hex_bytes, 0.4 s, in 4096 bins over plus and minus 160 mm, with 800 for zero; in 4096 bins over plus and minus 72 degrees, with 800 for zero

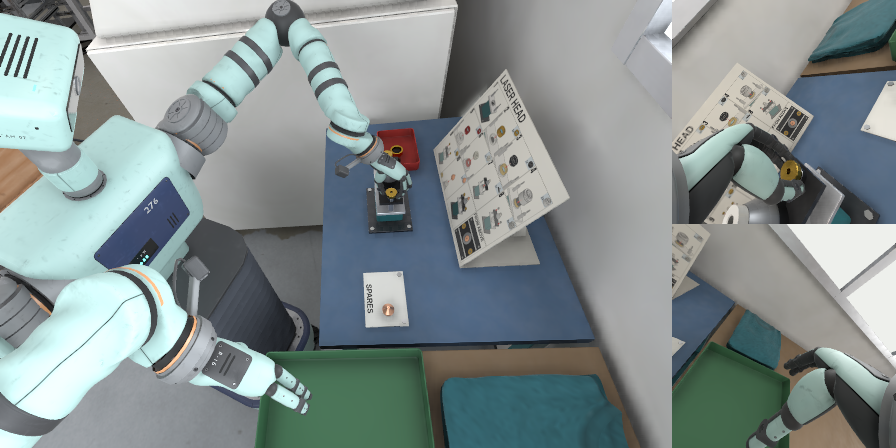R -134 450 83, 0 100 0, 91 0 -41, 81, tips 13 -10 103, 18 89 104, 3 90 105. L 62 642 531, 0 100 0, -97 0 26, 23, tips 12 -19 104, 18 -55 106, 3 -55 105. Base. Camera 801, -9 82 57, 99 11 0

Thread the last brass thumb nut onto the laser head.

8008008008008008000008008008008008008008008008008027FC8047FE8064178C780484180180378D7FC80578D7FC800800800
